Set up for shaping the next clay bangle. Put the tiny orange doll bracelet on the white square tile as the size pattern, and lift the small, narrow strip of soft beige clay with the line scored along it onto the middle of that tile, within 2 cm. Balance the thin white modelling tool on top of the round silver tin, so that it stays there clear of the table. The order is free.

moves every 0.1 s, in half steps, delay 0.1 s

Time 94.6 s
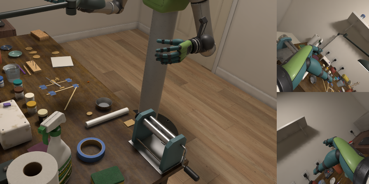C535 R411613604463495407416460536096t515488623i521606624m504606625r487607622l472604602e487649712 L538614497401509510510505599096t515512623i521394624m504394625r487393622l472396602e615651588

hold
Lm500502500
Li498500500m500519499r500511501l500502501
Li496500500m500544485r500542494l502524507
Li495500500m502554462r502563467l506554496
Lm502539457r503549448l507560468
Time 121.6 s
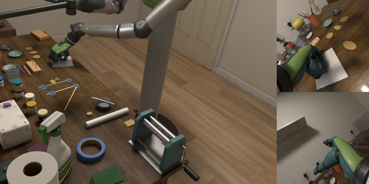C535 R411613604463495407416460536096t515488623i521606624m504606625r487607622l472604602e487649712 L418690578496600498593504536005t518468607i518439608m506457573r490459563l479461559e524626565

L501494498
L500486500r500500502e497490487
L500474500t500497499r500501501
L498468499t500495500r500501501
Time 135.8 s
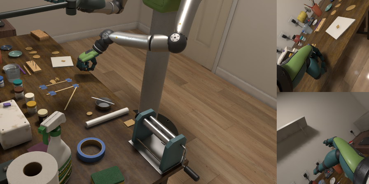C535 R411613604463495407416460536096t515488623i521606624m504606625r487607622l472604602e487649712 L458686553501599490598500519000t518465606i519446607m507456565r490458558l478459552e561625534

L492486507499502502500
L482472518499506502500
L470468530497518501500
L463472540495528502500
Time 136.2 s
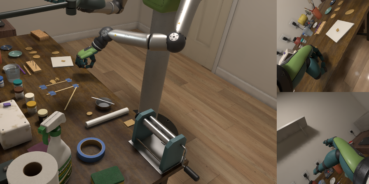C535 R411613604463495407416460536096t515488623i521606624m504606625r487607622l472604602e487649712 L455682556500599489599501515000t518465606i519446607m507456565r490458558l478459552e560624534

L462478541495532502500
L464486540495534502500
L466492537495534502500
L466496537494534504500e462480504
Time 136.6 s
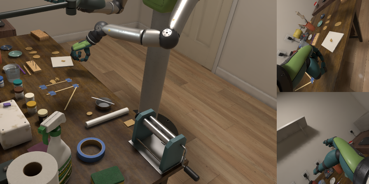C535 R411613604463495407416460536096t515488623i521606624m504606625r487607622l472604602e487649712 L447678564496599485599502490000t518465606i519446607m507456565r490458558l478459552e552621535

L467500535494534504500
L469502536495534502500
L469506536495534502500
L466510537495534502500
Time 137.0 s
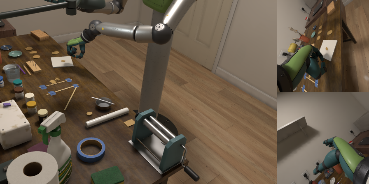C535 R411613604463495407416460536096t515488623i521606624m504606625r487607622l472604602e487649712 L439678572490598482593503464000t518465606i519446607m507456565r490458558l478459552e543617536

L463514538494534504500
L462520541494532504500
L464524540495526502500
L467528535497518501500
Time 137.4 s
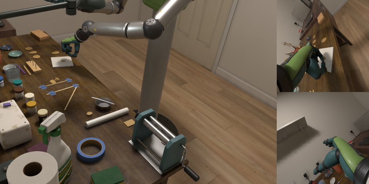C535 R411613604463495407416460536096t515488623i521606624m504606625r487607622l472604602e487649712 L431682581484597480582502442000t518465606i519446607m507456565r490458558l478459552e534615542

L476526526
L482520518500502500500
L490512511
L498504504
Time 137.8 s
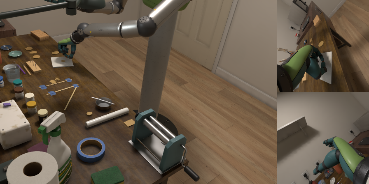C535 R411613604463495407416460536096t515488623i521606624m504606625r487607622l472604602e487649712 L426687586483597480578501438000t518465606i519446607m507456565r490458558l478459552e527616549

hold
hold
hold
L500504500
L502506501
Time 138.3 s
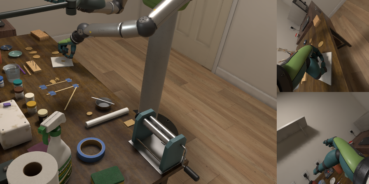C535 R411613604463495407416460536096t515488623i521606624m504606625r487607622l472604602e487649712 L426687586483597480578501438000t518465606i519446607m507456565r490458558l478459552e527616550

L504508502
L504508500
L503508499
L500508500
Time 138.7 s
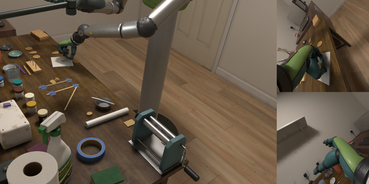C535 R411613604463495407416460536096t515488623i521606624m504606625r487607622l472604602e487649712 L427688586483597480578501438000t518465606i519446607m507456565r490458558l478459552e527617550

L499510502
L500510500
L500510500
L500500500
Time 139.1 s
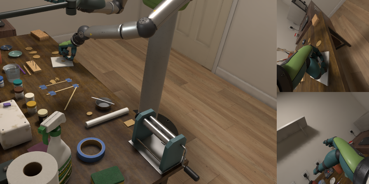C535 R411613604463495407416460536096t515488623i521606624m504606625r487607622l472604602e487649712 L427690586483597480578501438000t518465606i519446607m507456565r490458558l478459552e527618551

hold
hold
hold
hold
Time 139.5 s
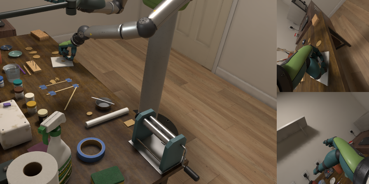C535 R411613604463495407416460536096t515488623i521606624m504606625r487607622l472604602e487649712 L427690586483597480578501438000t518465606i519446607m507456565r490458558l478459552e527618551

hold
L501500498
Lt501497498i500502499
Lt500499500i500501500
Lt500501500i500499500
Lt500502500
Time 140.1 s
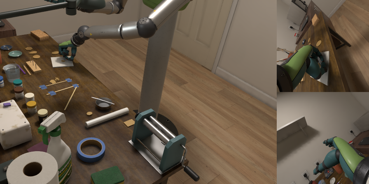C535 R411613604463495407416460536096t515488623i521606624m504606625r487607622l472604602e487649712 L427690586483597480578501438000t518465606i519446607m507456565r490458558l478459552e527618550

Lt500503500i500497500
Lt500506501i499492500m500501504r500501503l500501502
Lt500503500m500500506r500501504
Lm500500506l500501505
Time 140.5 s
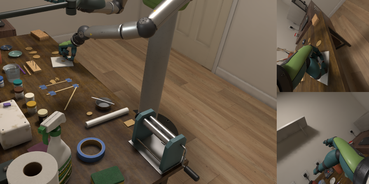C535 R411613604463495407416460536096t515488623i521606624m504606625r487607622l472604602e487649712 L427690586483597480578501438005t518468606i519442607m507456566r490459558l478459553e527618550

Lm500500505r500500502
Lr500500502l501501504
Lm500500502r500500502
Lr500500502
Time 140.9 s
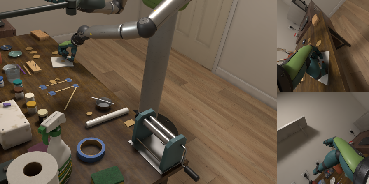C535 R411613604463495407416460536096t515488623i521606624m504606625r487607622l472604602e487649712 L427690586483597480578501438008t518470606i518437607m507456573r490459563l479461558e527618550

Lr500500502l500500501
L500496500m500500501r500500502
L502484501
L504470500
L509456500
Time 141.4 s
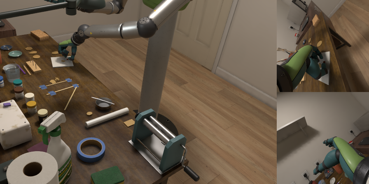C535 R411613604463495407416460536096t515488623i521606624m504606625r487607622l472604602e487649712 L427688586483597480578501438008t518470606i518437607m507456574r490459566l479461560e527617550

L516444499501498503500t500503500i499497500
L529434501506492505500t499508500i498491500
L542430501512484508500t498513502i498486500
L555438502515480510500t498512503i498486503
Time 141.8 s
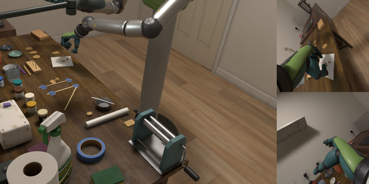C535 R411613604463495407416460536096t515488623i521606624m504606625r487607622l472604602e487649712 L432675586481597482581505441017t517475606i517431608m507456574r490459566l479461560e532615543

L565450503518476513500t499509503
L572460502518476513500
L574468503516476512500
L567474504514480512500e577530489
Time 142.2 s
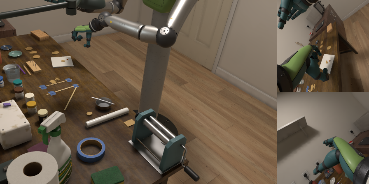C535 R411613604463495407416460535096t515488623i521606624m504606625r487607622l472604602e487649712 L446664587473596491588521458033t516486610i515419610m507456574r490459566l479461560e549620535

L558478504512484508500
L546484502507490504500
L535490502505494503500
L518494500
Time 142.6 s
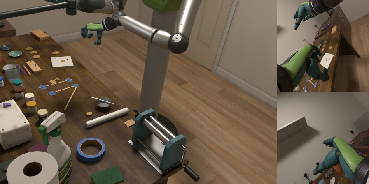C535 R411613604463495407416460536096t515488623i521606624m504606625r487607622l472604602e487649712 L458659588468595495591529469034t516487610i515419610m507456574r490459566l479461560e563625533

hold
hold
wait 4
L502500501
hold
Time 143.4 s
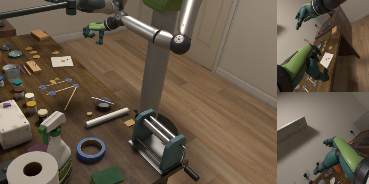C535 R411613604463495407416460536096t515488623i521606624m504606625r487607622l472604602e487649712 L459659588468595495591529470034t516487610i515419610m507456574r490459566l479461560e566626533

hold
hold
hold
hold
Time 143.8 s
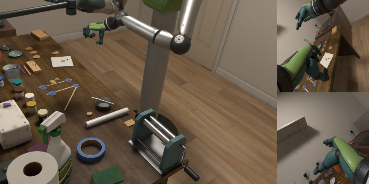C535 R411613604463495407416460536096t515488623i521606624m504606625r487607622l472604602e487649712 L459659588468595495591529470034t516487610i515419610m507456574r490459566l479461560e566626533

hold
hold
hold
hold
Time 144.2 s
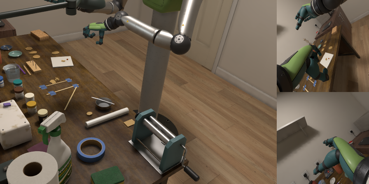C535 R411613604463495407416460536096t515488623i521606624m504606625r487607622l472604602e487649712 L459659588468595495591529470034t516487610i515419610m507456574r490459566l479461560e566626533

done
